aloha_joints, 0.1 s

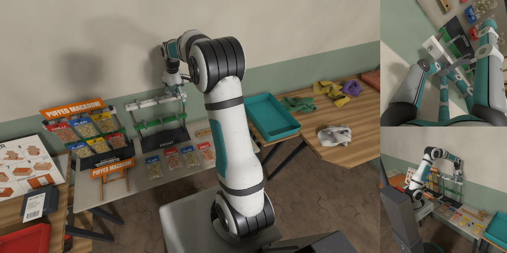R joints -1 35 83 0 53 -89, 712 11 398, 16 0 -99, 0 100 0, 11, tips 0 -15 146, 100 -33 140, 6 11 145, -6 11 144, -54 -18 157. Torso joints 788. Base. Camera 14 162 1007, 57 -20 -79, -33 -94 0
[-0.016, 0.610, 1.449, -0.002, 0.921, -1.552, 0.07, 0.000, -0.015, 0.146, 0.100, -0.033, 0.140, 0.006, 0.011, 0.145, -0.006, 0.011, 0.144, -0.054, -0.018, 0.157, 0.788, 0.000, 0.000, 0.000]

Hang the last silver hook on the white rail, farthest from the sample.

[-0.017, 0.616, 1.453, -0.002, 0.911, -1.551, 0.22, 0.000, 0.027, 0.106, 0.100, -0.032, 0.140, -0.010, -0.023, 0.112, 0.009, -0.020, 0.115, -0.059, -0.020, 0.156, 0.788, 0.000, 0.000, 0.000]
